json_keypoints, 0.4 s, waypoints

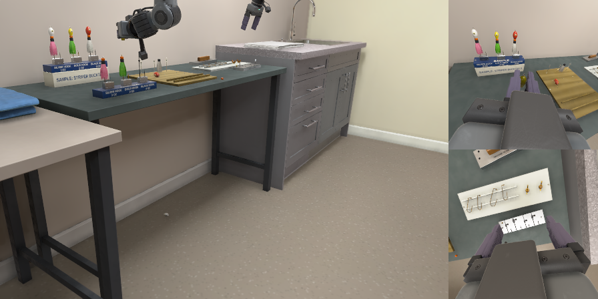R 256 -450 1042, 34 0 -94, 0 -100 0, 94. L 194 461 1025, 93 -31 -20, -32 -95 -4, 16. Base. Camera -908 1319 1099, 56 -75 -35, -80 -60 3
{"right": {"points": [215.0, -450.0, 1155.1, 256.3, -392.9, 1042.5, 255.9, -506.9, 1042.3]}, "left": {"points": [82.1, 498.3, 1048.4, 188.2, 444.6, 1024.2, 199.6, 478.3, 1025.5]}, "base": [0.0, 0.0, 0.000]}

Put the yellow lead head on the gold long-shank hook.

{"right": {"points": [215.0, -450.4, 1155.3, 256.3, -393.4, 1042.6, 256.0, -507.4, 1042.4]}, "left": {"points": [57.1, 524.8, 1006.1, 168.3, 479.7, 995.1, 174.3, 499.1, 995.1]}}
